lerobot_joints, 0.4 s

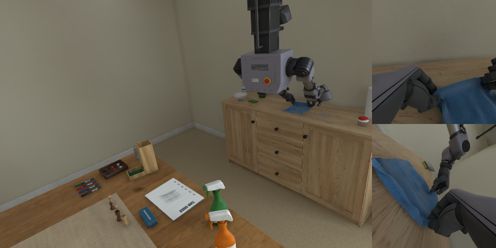R joints 41 -4 42 58 -59 -108, 668 -56 874, 45 27 -85, 9 94 34, 0, tips 14 41 124, 21 54 126, 5 51 124, -12 42 59, -27 39 54. L joints 39 -7 47 23 -50 7, 678 99 876, -5 -53 -85, -100 -3 8, 0, tips 16 -42 124, 21 -55 126, 5 -51 124, -12 -41 59, -27 -39 54. Torso joints 552. Base. Camera -1480 -811 1737, 60 70 -39, 71 -69 -16
{"right_j1.pos": 40.7, "right_j2.pos": -4.3, "right_j3.pos": 42.1, "right_j4.pos": 57.8, "right_j5.pos": -58.9, "right_j6.pos": -107.7, "right_grip.pos": 0, "right_thumb_x.pos": 14.4, "right_thumb_y.pos": 40.7, "right_thumb_z.pos": 123.8, "right_index_x.pos": 21.0, "right_index_y.pos": 53.8, "right_index_z.pos": 125.9, "right_middle_x.pos": 5.0, "right_middle_y.pos": 51.3, "right_middle_z.pos": 123.5, "right_ring_x.pos": -11.6, "right_ring_y.pos": 41.8, "right_ring_z.pos": 59.0, "right_little_x.pos": -27.4, "right_little_y.pos": 38.6, "right_little_z.pos": 53.8, "left_j1.pos": 38.6, "left_j2.pos": -6.7, "left_j3.pos": 46.5, "left_j4.pos": 22.7, "left_j5.pos": -49.8, "left_j6.pos": 6.7, "left_grip.pos": 0, "left_thumb_x.pos": 16.0, "left_thumb_y.pos": -41.6, "left_thumb_z.pos": 123.5, "left_index_x.pos": 21.1, "left_index_y.pos": -55.3, "left_index_z.pos": 126.0, "left_middle_x.pos": 5.0, "left_middle_y.pos": -50.9, "left_middle_z.pos": 124.1, "left_ring_x.pos": -11.5, "left_ring_y.pos": -41.0, "left_ring_z.pos": 59.3, "left_little_x.pos": -27.5, "left_little_y.pos": -39.0, "left_little_z.pos": 53.5, "t1.pos": 552.0, "forward.pos": 0.0, "left.pos": 0.0, "turn_left.pos": 0.0}

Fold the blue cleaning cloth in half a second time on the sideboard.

{"right_j1.pos": 40.7, "right_j2.pos": -4.3, "right_j3.pos": 42.1, "right_j4.pos": 57.7, "right_j5.pos": -58.8, "right_j6.pos": -107.5, "right_grip.pos": 28, "right_thumb_x.pos": 15.0, "right_thumb_y.pos": 26.6, "right_thumb_z.pos": 124.3, "right_index_x.pos": 22.4, "right_index_y.pos": 67.6, "right_index_z.pos": 125.3, "right_middle_x.pos": 5.0, "right_middle_y.pos": 67.2, "right_middle_z.pos": 125.4, "right_ring_x.pos": -11.7, "right_ring_y.pos": 40.0, "right_ring_z.pos": 65.8, "right_little_x.pos": -27.4, "right_little_y.pos": 38.3, "right_little_z.pos": 59.2, "left_j1.pos": 38.7, "left_j2.pos": -6.6, "left_j3.pos": 46.4, "left_j4.pos": 22.8, "left_j5.pos": -49.7, "left_j6.pos": 6.7, "left_grip.pos": 27, "left_thumb_x.pos": 15.3, "left_thumb_y.pos": -26.8, "left_thumb_z.pos": 124.8, "left_index_x.pos": 22.3, "left_index_y.pos": -66.8, "left_index_z.pos": 125.6, "left_middle_x.pos": 5.0, "left_middle_y.pos": -67.7, "left_middle_z.pos": 124.7, "left_ring_x.pos": -11.6, "left_ring_y.pos": -39.2, "left_ring_z.pos": 65.6, "left_little_x.pos": -26.9, "left_little_y.pos": -37.4, "left_little_z.pos": 59.1, "t1.pos": 552.0, "forward.pos": -0.1, "left.pos": -0.1, "turn_left.pos": 0.0}
